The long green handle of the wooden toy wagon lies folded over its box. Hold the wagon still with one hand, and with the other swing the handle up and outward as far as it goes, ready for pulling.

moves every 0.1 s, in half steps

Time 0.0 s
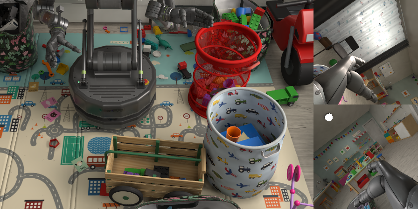C549 R418780558569512429431485430096t515488623i521606624m504606625r487607622l472604602e371813673 L548748577538483409408502461096t515512623i521394624m504394625r487393622l472396602e527815661

R500502500 L500502500r500501500
R504508498t500506501i500494501m500494500r500494500l500496502 L500510500501502499500t500494501i500506501m500506500r500506500l500504502
R510516498500498503500t500511501i500489501m500488500r500488500l500491504 L499520499506504494500t500489501i500511501m500512500r500512500l500509504
R520526497500498506500t500511501i500488501m500488500r500488500 L494534497508506488500t500492501i500507501
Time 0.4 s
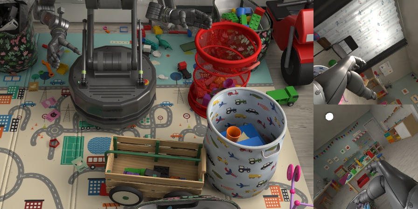C549 R420782558570513430431483429087t515496624i521597626m504598625r488598622l472598605e371813674 L548751577536484408407506463086t515504624i521403626m504402625r487402622l472402605e529815664

R527534495500498508500t500512500i500488500m500488500r500488500 L491546495511510486500t500494500i500505500m500505500r500505500
R535544492500496511500t500511500i500489500m500489500r500489500l501495503 L493560493515514481500t500496500r500502500l500501501
R542554491500494514500t500510501i500496500m500498500r500494500l501494503 L491572492518516476500t500490501i500506500m500501500
R546560489502494516500t500502500m500499500r500499500l500492503 L488578492519516474500t500498500i500501500
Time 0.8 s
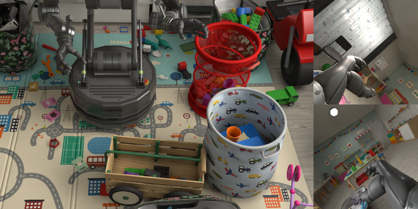C549 R428792556571520432436478427064t515508625i521587626m504589625r488587622l473592608e377815674 L545764575524491403406524475075t515497625i521408626m504405625r488405622l472404607e537813677

R546562489502494516500t500502500i500499500m500499500r500498500e522506488 L487582490522518474500t500502500
R545562490502494516500t501513499i500492500m500494500e522506488 L490582490522518474500
R544564492500494517500t500501500i500498500m500498500e522506488 L491582492521518473500
R545564490500494517500t500505500i500497500m500497500e524504487 L490582490521518473500
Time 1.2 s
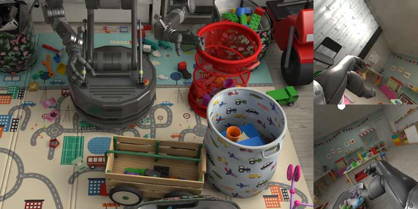C549 R438806554571529435442471424055t516514625i521583626m504585625r488585622l472587610e383816673 L543782573510503401411545493079t515500625i521407626m504406625r488405622l472404607e547807688

R542564488500494517500t499494500i500502500m500499500 L490582490522518474500
R541564489502494518500m500499500 L491582492522518474500e543470510
R541564492502494518500 L490584493519518474500e540474505
R539564491502494518500 L491584492521518473500e533478501
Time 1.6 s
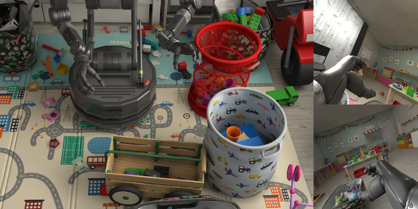C549 R448819552569539439450464421059t515510624i521584626m504584625r488585622l472587610e391817671 L540800571499518402422562512079t515500625i521406626m504406625r488405622l472404607e555801690

R539566491502494518500 L491586492522518474500e528480497
R539566491502492518500 L493584493522516474500e527480492
R539568491502492518500 L493586493521516473500
R537568491502492521500 L493586493521518473500
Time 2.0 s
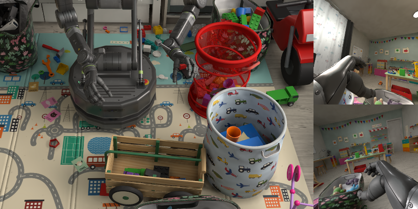C549 R456834550566549443460459418060t515510624i521584626m504584625r488585622l472587610e399818668 L539819570492534406439572532079t515500625i521406626m504406625r488405622l472404607e559798688

R534568491502494521500e525500477 L493586493522518474500
R534570491501492523500e522498474 L494588494522518474500
R531572491501492523500e525496474 L494588494521518473500
R528568491501492523500e529494475 L494584494519518474500
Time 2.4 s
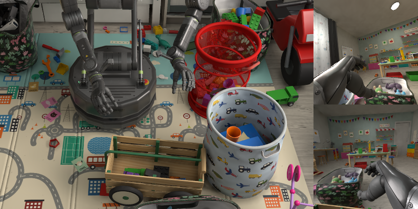C549 R463848549560560448473454416060t515510624i521584626m504584625r488585622l472587610e408817664 L537839569488550414460576550079t515500625i521406626m504406625r488405622l472404607e562797684

R525566494501492523500e518496473 L496578496519516477500
R525566494501492523500e486498456 L496578496519514477500
R524574495502492524500e469498443 L496584496521516475500
R520574494502492524500e479492441 L496588496521518475500
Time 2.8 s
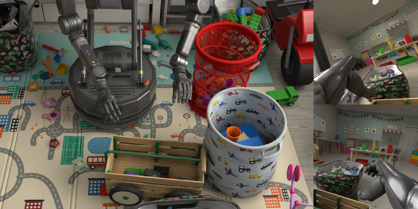C549 R468862547551571451486451414060t515510624i521584626m504584625r488585622l472587610e406816654 L536857568488564424480573565079t515500625i521406626m504406625r488405622l472404607e561798678

R518572495502490524500e489488442 L497592497521518473500
R514566497502490524500e497486448 L497588497519516474500
R510556498502492521500e503488459 L497578497518514478500
R507544498502494516500e506490470 L499564499515512481500
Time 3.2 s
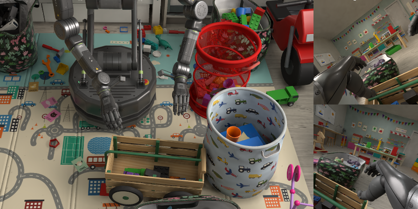C549 R470874547542579455500450413060t515510624i521584626m504584625r488585622l472587610e404813641 L536875568492576435501565576079t515500625i521406626m504406625r488405622l472404607e558801670

R504534498502496513500e507492479 L499548499511508486500
R503524500502496510500 L500532500508504491500
L500516500504502496500
R500510500
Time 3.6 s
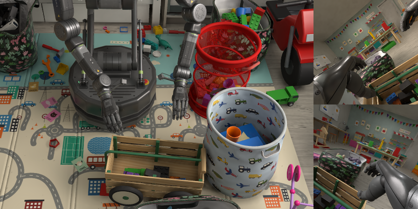C549 R470877547538582457505451413060t515510624i521584626m504584625r488585622l472587610e405812638 L536880568495579439507561579079t515500625i521406626m504406625r488405622l472404607e557802666

hold
hold
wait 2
R501508499 L500504500
R501510499
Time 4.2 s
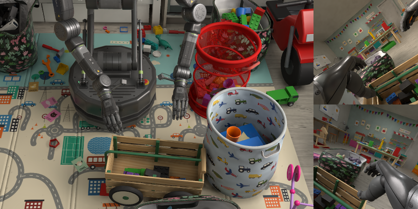C549 R471878547538582457505451413060t515510624i521584626m504584625r488585622l472587610e405812637 L536881568495579439507561579079t515500625i521406626m504406625r488405622l472404607e556802666

hold
hold
R501506499
hold
R500508500 L499506501
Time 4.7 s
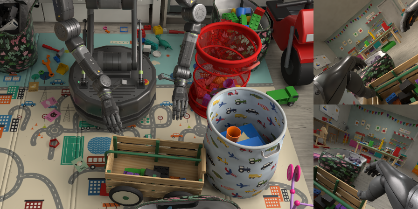C549 R471878547538582457505451413060t515510624i521584626m504584625r488585622l472587610e406811637 L536881568495579439507561579079t515500625i521406626m504406625r488405622l472404607e556802666

R500520500e493514502 L500518503e499514513
R500536503e490536502 L500532503e498532520
R500554503503500500500e487554505 L500548506503500500500e498548523
R501560501e490558504 L500554503e496552518
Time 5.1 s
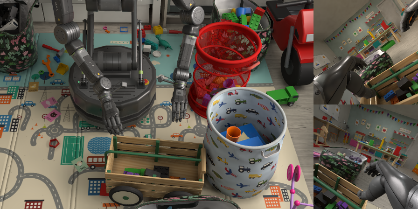C549 R471885548538582458505452412060t515510624i521584626m504584625r488585622l472587610e404817636 L536887569495580440507560579079t515500625i521406626m504406625r488405622l472404607e555809668

R500564500e493560502 L500560503e493556513
R500556500e490562507 L500552500e498552514
R500550500e489566514 L500546500500500500500e503548517
R499546501e491566519 L500542500e505546518
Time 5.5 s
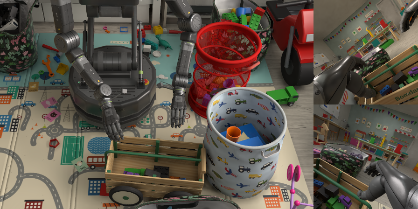C549 R471896548538582458505453412060t515510624i521584626m504584625r488585622l472587610e403831637 L536899569494580440507560580079t515500625i521406626m504406625r488405622l472404607e553821670

R499546501e493564519 L501542501e505546518
R501546499e498562517 L499544501e502546516
R501544499e499562518 L500542500e502546516
R501542499e501564523 L500540500e500546517
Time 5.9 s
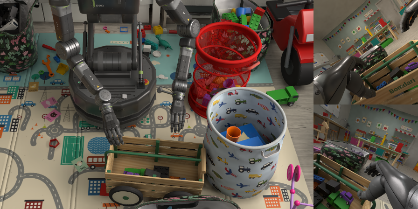C549 R471906548538582458505453412060t515510624i521584626m504584625r488585622l472587610e402844640 L536908570494580440507560580079t515500625i521406626m504406625r488405622l472404607e553832672

R499540499e506564525 L499538499e500546517
R500538497e513562529 L500536497e498548517
R501532496e516562532 L501530496497500500500e496548521
R500520494497500500500e515556531 L500516494e496542524
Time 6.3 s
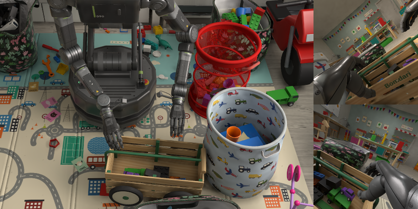C549 R471913548538582458505453412060t515510624i521584626m504584625r488585622l472587610e404858645 L536915569494580440507560580079t515500625i521406626m504406625r488405622l472404607e552843675

R500502494496500499500e516528524 L500500494497500500500e496520518
Re513504512
hold
L500510503500500500500
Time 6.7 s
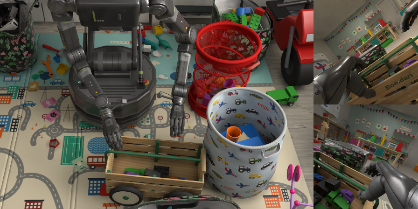C549 R471912547539581457505451413060t515510624i521584626m504584625r488585622l472587610e407861649 L536914568494579439507561579079t515500625i521406626m504406625r488405622l472404607e552846677

L500506500
R501510499t500503500i500498500m500497500r500497500l500498500 L500504500t500498500i500502500m500503500r500503500l500501500
R507518496t500508500i500492500m500491500r500492500l500493500e500500486 L503512497t500496500i500504500m500505500r500505500l500503501
R514528491t500512500i500489500m500488500r500488500l500489500e498500470 L507520493t500496500i500504500m500505500r500505500l500501501
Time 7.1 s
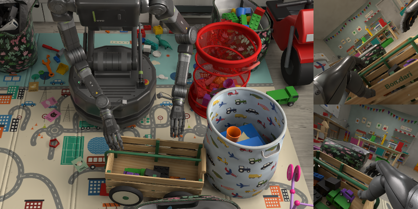C549 R471913546539582457505452413054t515512625i521582626m504581625r488582622l472584610e408861648 L536916568494579439507561579075t515499625i521408626m504408625r488408622l472406607e552846676

R517536485t500511500i500488500m500488500r500488500l500490499e495500456 L508528491t500496500i500504500m500505500r500505500l501505502
R518542484t500510500i500487500m500488500r500488500l500490499e496496446 L508534491t500496500i500504500m500505500r500505500l501510502
R518544484500502500500t500510500i500487500m500488500r500488500l500489500e497492439 L505536491t500496500i500504500m500505500r500505500l500505501
R517544485t500510500i500486500m500487500r500488500l500487500e503488439 L504536493t500496500i500504500m500505500r500505500l500502500
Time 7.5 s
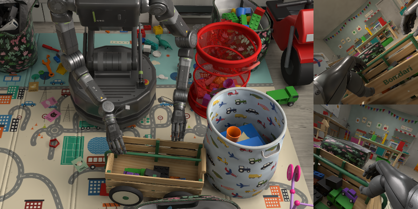C549 R475920543538581456505451413026t515525625i521566626m504566626r488567622l472570609e406860635 L538922566494579439507562578065t515494625i521413626m504414625r488414622l473416611e552848670

R512544487t500511500i500493500m500494500r500494500l501489500e510488443 L501536496t500496500i500504500m500505500r500505500l499498499
R512540487t500504500m500495500r500494500l501494500e516486449 L500532497t500496500i500504500m500505500r500505500l499498499
R511536491t500505500l500497500e519486460 L500526497t500496500i500504500m500505500r500505500l499497498
R508526491t500502499i500495499m500498499l500497500e518488470 L500520497t500496500i500505500m500505500r500505500l499496498
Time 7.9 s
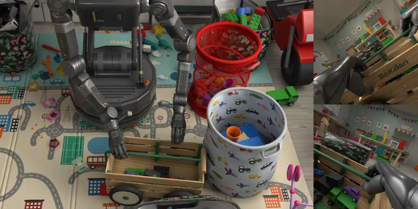C549 R477928540538581456504451413010t515534625i521559626m504558626r488558622l473560609e410857623 L538928565494579439507561579055t515489625i521418626m504420625r488420622l473418611e550850664

R506520494t501507498i500494498m500498499l500499500e512490478 L500516500t500496500i500505500m500505500r500505500l499495498
R504516496t500502500i500498500m500499500e508494486 L500512500t500496500i500505500m500505500r500505500l499492498
R503512497i500501500e504496490 L500508500t500496500i500505500m500505500r500505500
R501510499e501496493 L500506500t500495500i500505500m500505500r500505500
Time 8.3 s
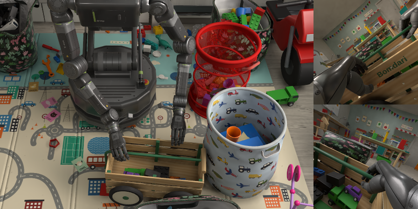C549 R478931539538581456504451413004t515538624i521556625m504556625r488557622l473559609e412855619 L538931564494579439507561579044t515485625i521424626m504427625r488426622l473412610e549851663

R501508499e498498496 L500506500t500495500i500506500m500505500r500505500
Re496498496 Lt500495500i500506500m500505500r500505500
Lt500495500i500506500m500505500r500505500
L500502500499500499500t500496500i500506500m500505500r500505500
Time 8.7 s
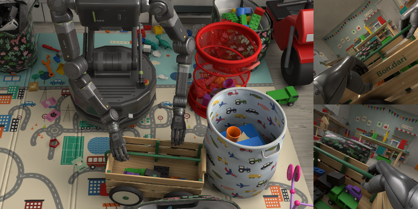C549 R478931539538582456504451413004t515537625i521556625m504556626r488557622l473559609e413854618 L538931564494579439507561579032t515479625i521431626m504433625r488432622l472410609e549851662

Lt500496500i500506500m500505500r500505500
R501506499 Lt500495500i500506500m500505500r500505500
Li500506500m500505500r500505500
Lt500495500i500506500m500505500r500505500
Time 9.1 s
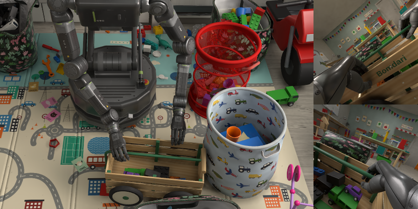C549 R478931539538582456504451413004t515537625i521556625m504556626r488557622l473559609e413854617 L538931564495579438507562578020t515474625i521439626m504439625r488438622l472410609e549851662

Lt500495500i500506500m500505500r500505500
Rr501503500l500504500 Lt499495500i500506500m500505500r500505500
Rl500505501 Lt499495500i500503500m500505500r500500499
Rl500505501 Lt499500500i500501499m500506500r500499499
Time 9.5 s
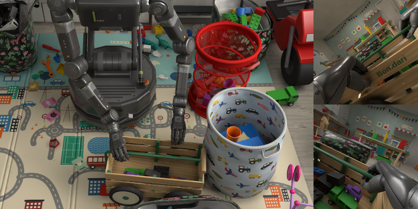C549 R478931539538582456504451413004t515537625i521556625m504556626r488559622l473562609e413854617 L538931564495579438507562578011t515470625i521443627m504444626r488442622l472410609e549851662

Rr500503500l500505501 Lt500496499i500505498m500501499r500502499
Rl500505500 Lt501492497i500508497m500501498r500501500
Rr500503500l500505500 Lt501487496i500509497m500502497
Rr500503500l500505500 Lt501487496i499509497m500504498r500502499
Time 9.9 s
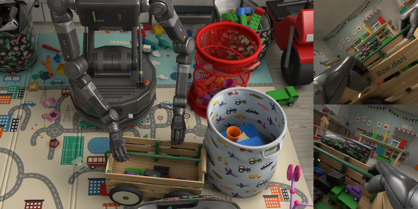C549 R478931539538582456504451413004t515537625i521556625m504556626r488562622l473568610e413854617 L538931564495579439507562578009t515468624i522444626m504444625r488441622l472410609e549851662

Rl500505500 Li499509497r500503499
Rr499503499l501505500
Rl501505500
Rr499503500l501504500
Rr500504501l500503499
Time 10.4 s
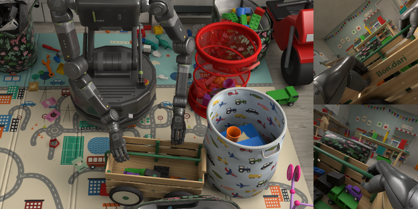C549 R478931539538582456504451413004t515537625i521556625m504556626r487566621l473575610e413854617 L538931564495579439507561579008t515468624i521444626m504445626r487442622l472410609e549851662

hold
R500502497r500502500l499502499
R500494494l499504500e477504498
R500484494499498499500e467506499
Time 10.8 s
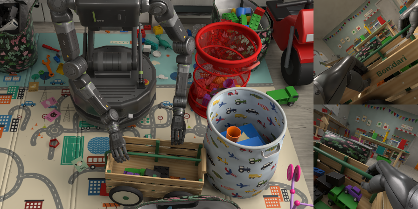C549 R478930539538582456504451413004t515537625i521556625m504556626r488569622l473578609e412854617 L538931564495579439507561579008t515467624i521444626m504445626r487442622l472410609e549851662

R501480496l500502500e465506502
R494478497499502499500e465508508
R480480500496508499500
R463478501493514496500
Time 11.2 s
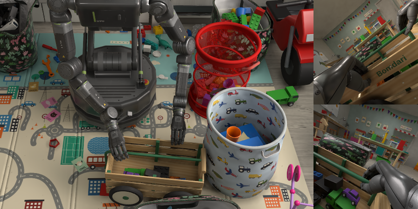C549 R477925539538581455503450413009t515532626i521557625m504556626r487569622l472580609e405856619 L538931564494579439507561579008t515467624i521444626m504445626r487442622l472410609e549851662

R449474504491518495500
R439472503487524493500 Lt501489497m500505497
R429476505486530492500
R427482505486534492500 L504502501
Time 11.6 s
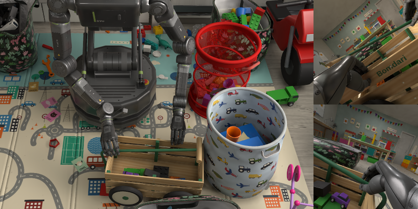C549 R465920540533575443486444418013t517528626i521557625m504556626r487569622l472580609e397859626 L538931564494579439507561579008t516467624i521444626m504445625r487442622l472410609e549851662

R431490506486536492500
R435498504486538492500
R441504504488538492500
R444508504490536490500
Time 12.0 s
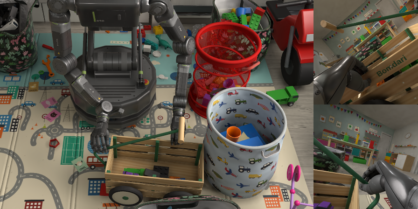C549 R451918541520568429462439431012t517530626i521557625m504556626r487569622l472580609e398860631 L538931564494579439507561579008t516467624i521444626m503445625r487442622l472410609e549851662

R449512504491536489500
R452516501491536486500
R458518501493534485500
R463518501494534483500e531492482 L504502501
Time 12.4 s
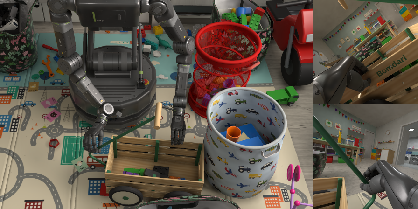C549 R440920542508562422440440447010t516532626i521557625m504556626r487569622l472580609e405860631 L538931564494579439507561579008t516467624i521444626m503445625r487442622l472410609e549851662

R472512501494534483500e529490472
R477502498495534482500e523490473 L504502501
R484490496497534480500e511492477
R486476495497534480500e497496480
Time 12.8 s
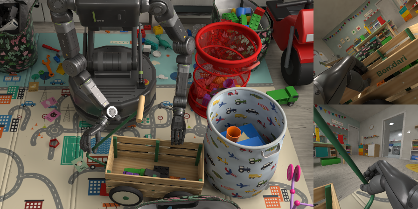C549 R435921542496559420422448465013t514528626i521557625m504556626r487569622l472580609e411857626 L538931564494579439507561579008t516467624i521444626m503445625r487442622l472410609e549851662

R486464495495532479500e480498484
R482456496494530478500e470502494
R477450498494528475500e466506506 Lt499489497
R472450501494526475500 L504502501
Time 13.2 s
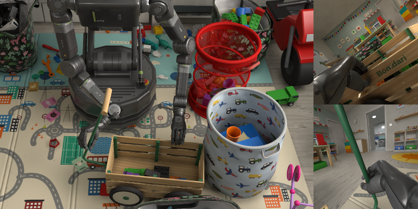C549 R431911541488558419408462486006t515536625i521557625m504556626r487569622l472580609e407858624 L539931564495579439507561579008t516467624i521444626m503445625r487442622l472410609e549851662

R467448499494528475500
R463452501495528473500
R455458501497528475500
R449468501497526475500
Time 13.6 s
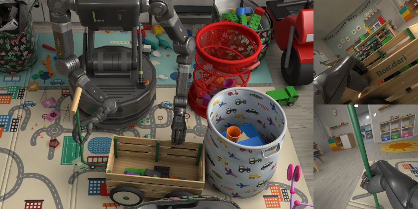C549 R422901541483558421402481507005t515537625i521557625m504556626r487569622l472580609e401859627 L539931564494579439507561579008t515467624i521444626m503445625r487442622l472410609e549851662

R443480501499526475500
R439496503499526475500
R439516503501526473500
R442534503502524472500e479500505
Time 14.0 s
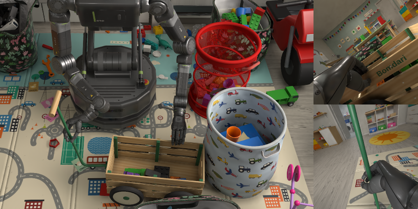C549 R409900542480562425404500526005t515537625i521557625m504556626r487569622l472580609e396860630 L539931564495579439507561579008t515467624i521444626m503445625r487442622l472410609e549851662

R442544503504522470500 L501502501
R441552504504522470500
R444560504505520469500
R444564504505518469500
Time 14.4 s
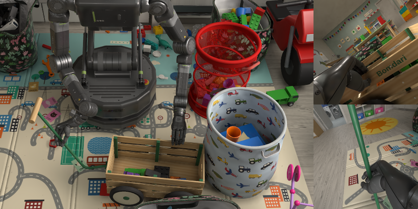C549 R397911543483569429412521542005t515537625i521557625m504556626r487569622l472580609e392860632 L539931564494579439507561579008t515467624i521444626m503445625r487442622l472410609e549851661

R446568504503516467500
R451574505503518467500
R453582505503518467500
R459584502503516467500
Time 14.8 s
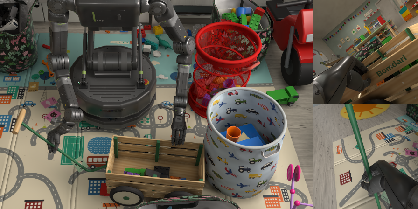C549 R386927544491574433426540553005t515537625i521558626m504556626r487569622l472580609e389860632 L539931564495579439507561579008t515467624i521444626m503445625r487442622l472410609e549851661

R465584502504516470500
R473578502502514474500
R480570503502510477500
R486560503502508480500
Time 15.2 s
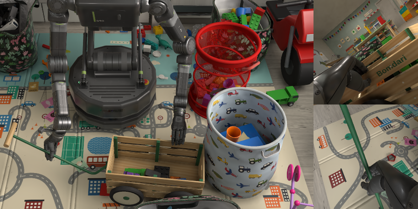C549 R380945544500576435441553561005t515537625i521558626m504556626r487569622l472580609e389858627 L539931564495579439507561579008t515467624i521444626m503445625r487442622l472410609e549851662

R492546500501506484500 Lt499490497i499510497m501506497
R494536500500504489500
R497526500500504492500 L503502503
R497520500500502494500
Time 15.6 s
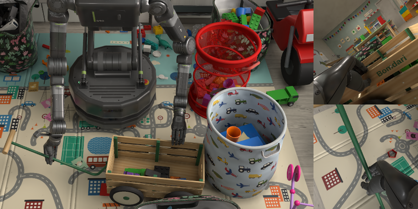C549 R379953544505575434449558563005t515537625i521557625m504556626r487569622l472580609e390857621 L539931564494579439507561579008t515467624i521444626m504445625r487442622l472410609e549851662

R499516499501500496500 L501502501
R500512500
R500508500
R499506501500500500500
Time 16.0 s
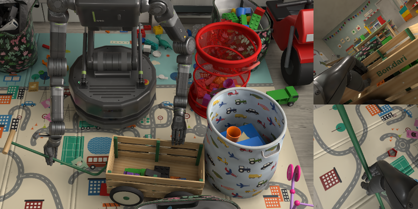C549 R379955545506575435450559563005t515537625i521557625m504556626r487569622l472580609e390856619 L539931564494579439507561579008t515467624i521444626m504445625r487442622l472410609e549851662

hold
R499502499
Rt500495500i500505500m500506500r500493500l500487500 Lt499494498i499506498m500503498r500502499
R499504501t500489500i500510500m500511500r500499500l500490500 Lt500499500i500501500m500501500r500501500
Rt500485500i500515500m500515500r500505500l500498500 Lt500501500i500499500m500499500r500499500l500499500
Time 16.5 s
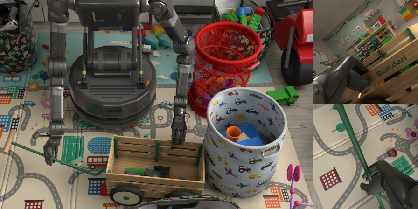C549 R379955545506575435450559563018t515530625i521563625m504563625r487566622l472570609e390856620 L539931564494579439507561579010t515468624i521443627m504444626r487441622l472410609e549851662

R497502503t500482500i500517500m500516500r500510500l500510500 Lt500502500i500499500m500498500r500498500l500498499
R497502506t500483500i500517500m500517500r500512500l500514500 L503500500t500502500i500499499m500498499r500497500l500497499
R497500509r500512500 L503494500t500503500i500498499m500498499r500497500
R497496509 L500486500t500508500i500487500m500489500r500496499l500492497
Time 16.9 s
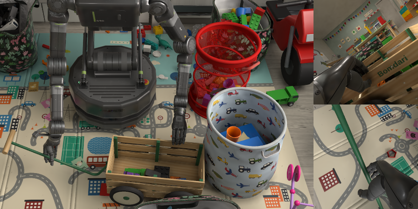C549 R378954546506575435450559563055t515512625i521582625m504582626r487581622l472584610e389857622 L540930564495579439507562578015t515471624i521440626m504441625r487438622l472408608e550851662

R496494510 L500480500t500513500i500484499m500484500r500491500l500489495
R495486517 L500468503t500517500i500482499m500485500r500487500l500492496
R495474526 L502452507t500516500i500485499m500485500r500483500l501495498
R497456538 L500440514t500510500i500491500m500489500r500486500l500496498
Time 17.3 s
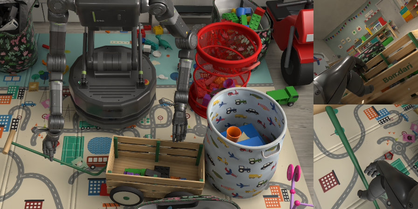C549 R377949551506576435450559564057t515511625i521583625m504583626r487584622l472585610e387859630 L540921566495579439507562578053t515489624i521419625m504422625r487422622l472398604e552848668

R495432548e465510594 L502430518t500503500
R494420552e463504594 L502428518t500499500
R498426545e485500580 L500436517
R497440535e507500562 L500448514
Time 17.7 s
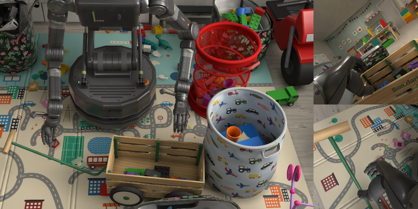C549 R377932561507575435450559563057t515511625i521583625m504583626r487584622l472585610e381860649 L540906569495579439507562578057t515490624i521417625m504417625r487417622l472396602e555843680

R496458524 L502466510l500501501
R496476516 L500480506l500502501
R500490506 Ll501503502
R500500500 Ll501503502
